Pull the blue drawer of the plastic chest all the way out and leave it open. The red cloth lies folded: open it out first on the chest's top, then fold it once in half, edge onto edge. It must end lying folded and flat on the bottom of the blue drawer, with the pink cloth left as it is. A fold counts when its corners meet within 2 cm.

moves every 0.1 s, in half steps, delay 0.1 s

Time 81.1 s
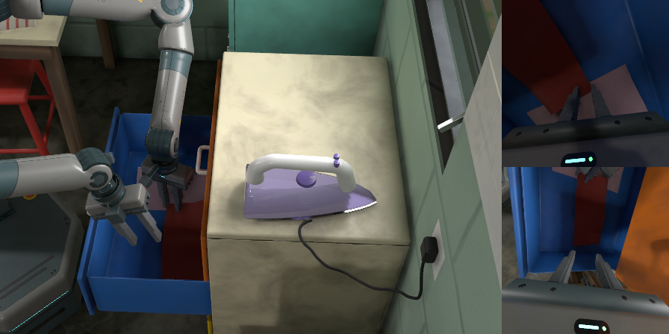C551 R447844468532595498595468495051e349753443 L455897531503600499408503538028e458776598

L494490502
L496474502
L500460498500496496500
L502452492498492490500
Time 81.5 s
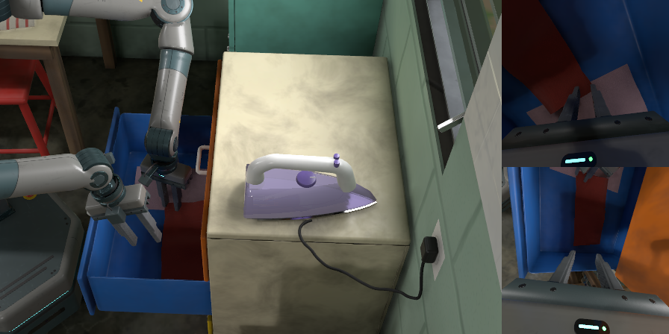C551 R448844468532595498595468495051e349753443 L454896531502600499408502538027e458776598

L504452484496484482500
L508456480495478476500
L511458476495474472500
L513458474493474470500
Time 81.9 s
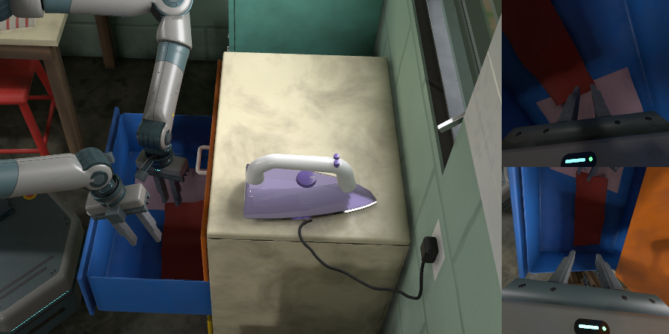C551 R447844468532595498595468495051e349753443 L455888529511599498405511531027e458773600

L513456472493474468500
L511456474493474468500
L509460476493474470500
L507464478493478476500
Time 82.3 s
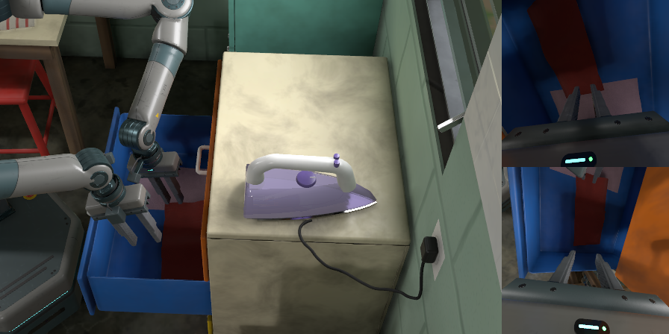C551 R447844468532595498595468495051e349753443 L458881524529596497406529515027e458773596

L506476486496486484500
hold
hold
hold
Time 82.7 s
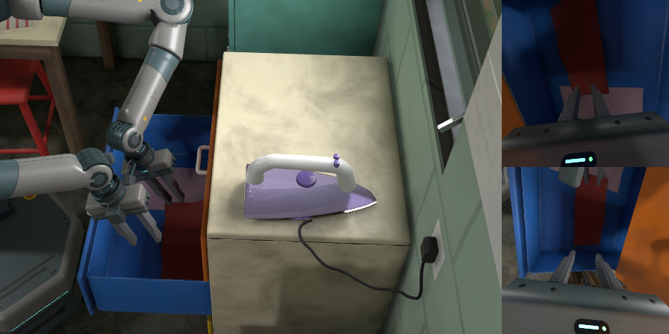C551 R447844468532595498595468495051e349753443 L459877521540592498408540504027e459774593

L504500500496490498506
L508502498490480498513e500502496
L514504496484468496500e498512498
L518504494480464496508e498512502
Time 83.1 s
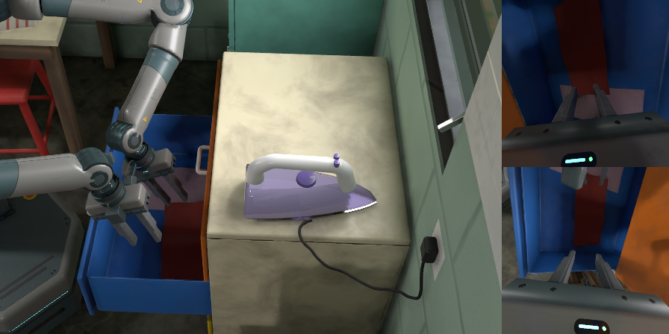C551 R447844468532595498595468495051e349753443 L460877521541591498409541499040e458774593

L520504494480460494500
L522504491478458495507
L522504491478458495500
L522504491478458495507
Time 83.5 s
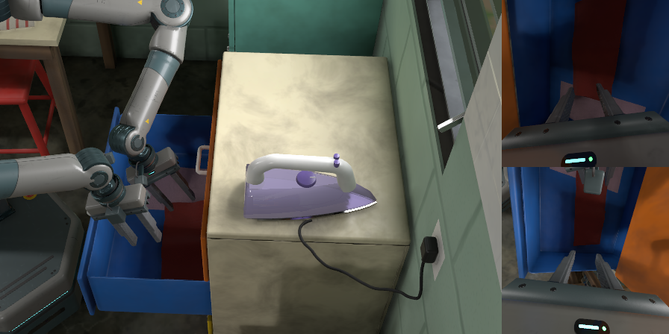C551 R447844468532595498595468495051e349753443 L464878520544590497413541473055e458777593

L520504494478460495500
L520504494478460495507
L520504494478460495500
L520504494478458495508
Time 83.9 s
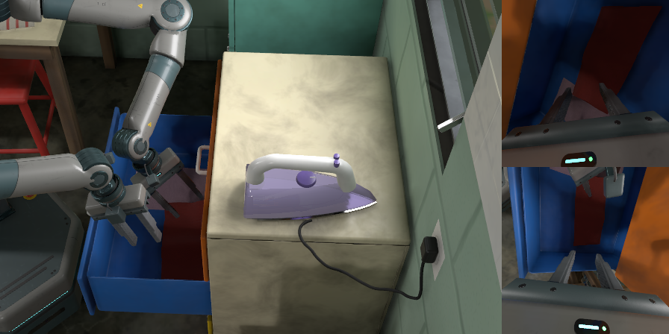C551 R447844468532595498595468495051e349753443 L468880519547588496424538447069e457781594

L522504493478458495500e496518490
L522504493478458497507
L520504492478460497500
L520504492478460495507
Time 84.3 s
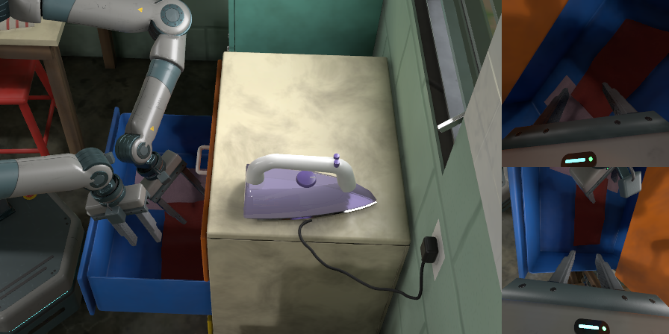C551 R447844468532595498595468495051e349753443 L472881518550586497442532425084e457784593

L520504492478460495500
L522504493478458495508
L520504494480458494500
L520504494480458494507e496518484
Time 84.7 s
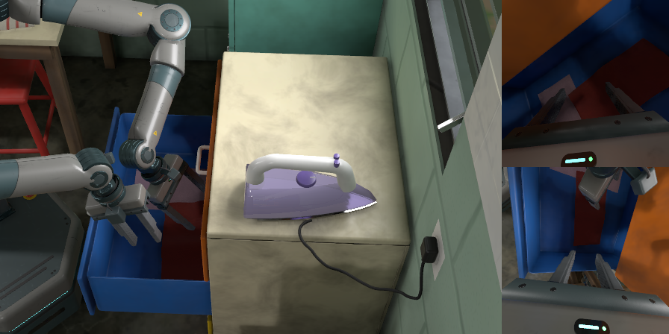C551 R447844468532595498595468495051e349753443 L476882516553585499463522410099e456788592

L520504494478458495500e496518482
L522504493478460495507
L520506494478460495500
L520510494480462494500
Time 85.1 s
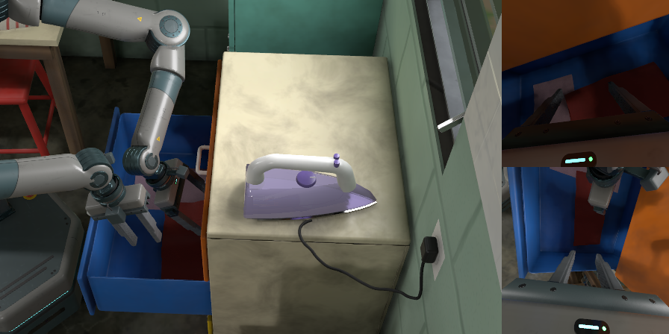C551 R447844468532595498595468495051e349753443 L480883515556583502488510401113e455791590

L516526496486472496500
L514542496490482498500
L506550498
L504544498
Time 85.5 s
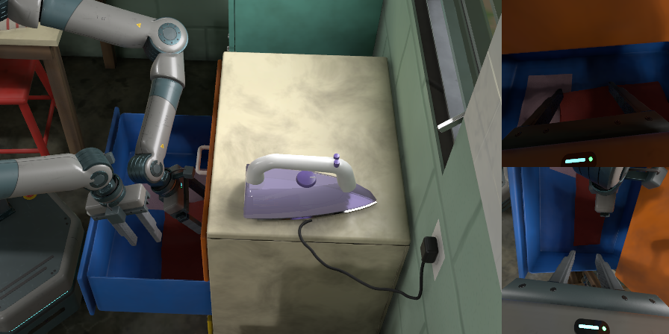C551 R447844468532595498595468495051e349753443 L483888514557582505507501400113e453795588

L500538500e492518484
L500530500
L496520500
L496506502
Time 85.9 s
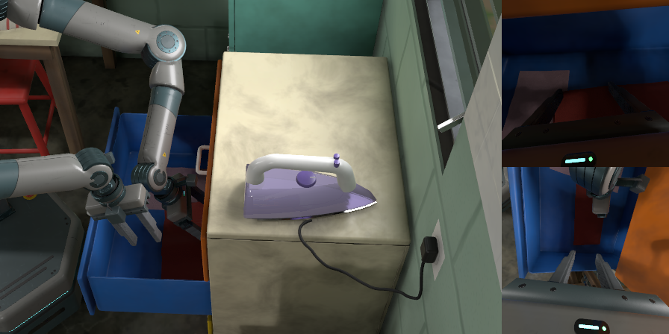C551 R447844468532595498595468495051e349752443 L484895514557582504508500400113e452799586

L496484502
L492462502
L486438500498500502500
L474424501498500506500e514462516
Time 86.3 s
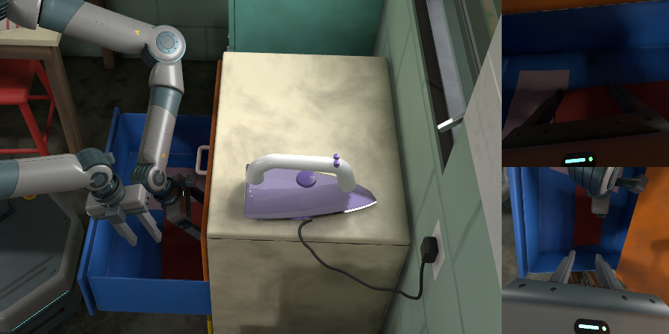C551 R448844468532595498595468495051e349753443 L484894514557582505508500400113e452798586

L450418501498500514500
L428418504499500522500
L410420504499500530500
L406418506499500532500
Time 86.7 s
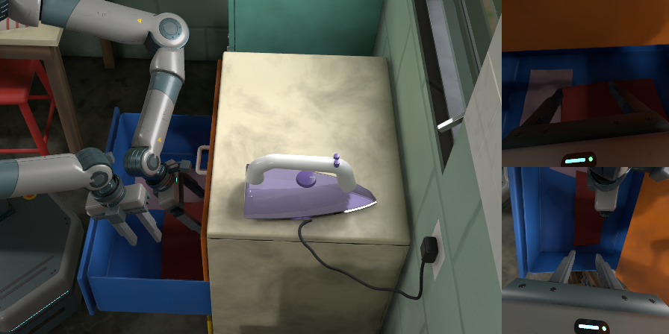C551 R447844468532595498595468495051e349752443 L477881514551586503508499400113e454792590

L414408506499500530500e512454518
L424400506499500526500e512450516
L442390503499500522500
L458388503500500518500
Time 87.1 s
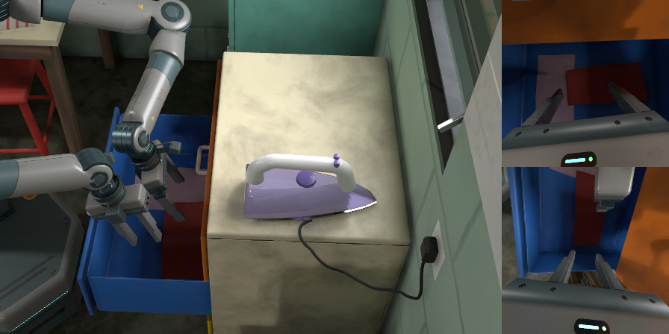C551 R447844468532595498595468495051e349753443 L462866515535594502508499400113e456784594

L472398501500500514500
L480418500500500510500
L486450500
hold
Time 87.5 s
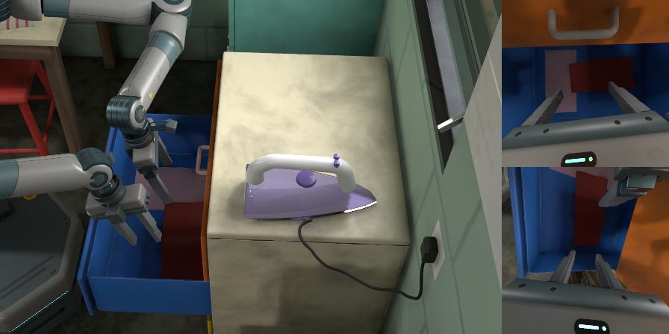C551 R447844468532595498595468495051e349753443 L456848515527596501508499400113e458776597

hold
hold
hold
hold
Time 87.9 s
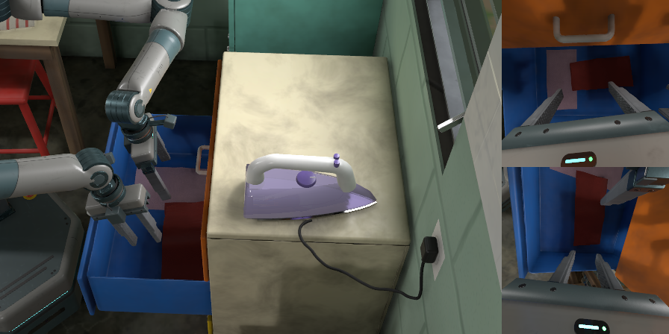C551 R448844468532595498595468495051e349753443 L456846515526597502507500400113e458775597

hold
hold
hold
hold
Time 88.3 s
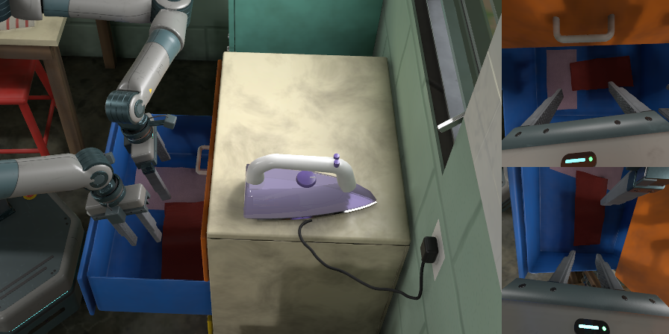C551 R447844468532595498595468495051e349753443 L456846515526597502507500400113e458775597

hold
hold
hold
hold
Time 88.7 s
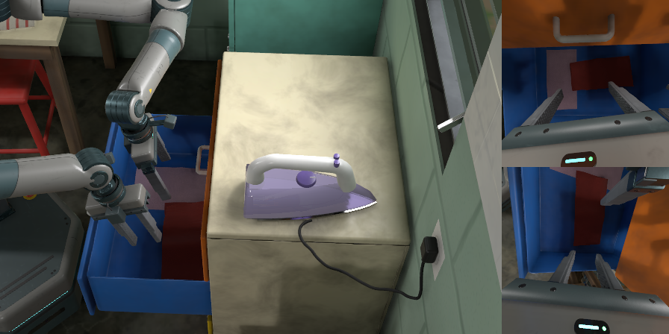C551 R447844468532595498595468495051e349753443 L456846515526597502507500400113e458775597

done
